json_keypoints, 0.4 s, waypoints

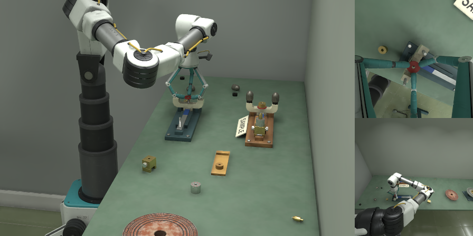R 392 -154 51, 0 0 -100, -12 -99 0, 26, tips 0 -18 167, 17 10 167, -18 10 168. Base. Camera 481 -2004 795, -6 91 -40, 100 7 -1
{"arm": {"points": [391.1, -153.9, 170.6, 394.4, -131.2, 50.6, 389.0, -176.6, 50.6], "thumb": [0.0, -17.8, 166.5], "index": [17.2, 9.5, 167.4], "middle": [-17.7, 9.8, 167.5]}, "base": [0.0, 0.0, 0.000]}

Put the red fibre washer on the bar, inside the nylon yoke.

{"arm": {"points": [391.8, -153.6, 167.9, 393.8, -138.2, 47.9, 390.3, -168.8, 47.9], "thumb": [0.0, -14.7, 165.1], "index": [12.4, 6.9, 165.1], "middle": [-12.8, 7.2, 165.3]}, "base": [-0.1, 0.0, 0.000]}
